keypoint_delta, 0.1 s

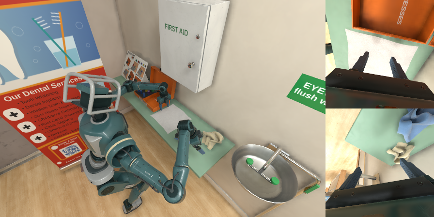R 195 775 505, 49 87 6, -8 -2 100, 110. L -19 869 933, 0 100 0, 81 0 58, 61. Base. Camera 935, -3 69 73, 100 4 0

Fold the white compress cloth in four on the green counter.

R494508540476506487504505488 L501503501 B500500500
